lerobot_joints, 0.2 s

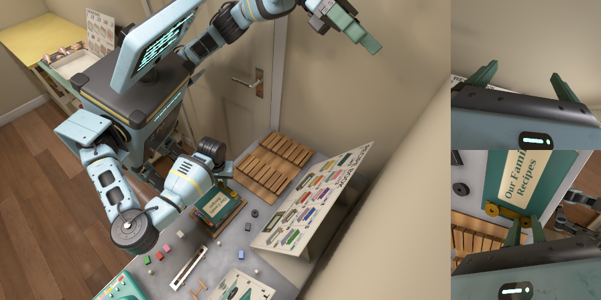R joints 112 35 -87 120 -96 92 155, 417 -113 63, 0 0 -100, -94 -33 0, 22. L joints 155 2 -92 30 113 -50 32, 734 3 587, 77 -54 -34, -32 -78 54, 110. Torso joints 377. Base. Camera 711 -472 811, -36 53 -77, 89 44 -12
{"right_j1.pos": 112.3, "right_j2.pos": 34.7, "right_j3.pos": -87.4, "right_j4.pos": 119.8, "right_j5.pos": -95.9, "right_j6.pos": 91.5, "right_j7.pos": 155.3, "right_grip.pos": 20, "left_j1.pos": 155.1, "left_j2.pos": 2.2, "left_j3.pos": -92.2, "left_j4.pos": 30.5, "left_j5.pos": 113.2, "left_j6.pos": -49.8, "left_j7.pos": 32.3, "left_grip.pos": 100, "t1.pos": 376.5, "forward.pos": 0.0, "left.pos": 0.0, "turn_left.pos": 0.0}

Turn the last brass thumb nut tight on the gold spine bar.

{"right_j1.pos": 112.4, "right_j2.pos": 34.7, "right_j3.pos": -87.8, "right_j4.pos": 119.7, "right_j5.pos": -95.9, "right_j6.pos": 91.2, "right_j7.pos": 163.0, "right_grip.pos": 33, "left_j1.pos": 155.0, "left_j2.pos": 2.4, "left_j3.pos": -92.3, "left_j4.pos": 30.7, "left_j5.pos": 113.2, "left_j6.pos": -49.7, "left_j7.pos": 32.5, "left_grip.pos": 100, "t1.pos": 377.3, "forward.pos": -0.1, "left.pos": 0.1, "turn_left.pos": 0.0}
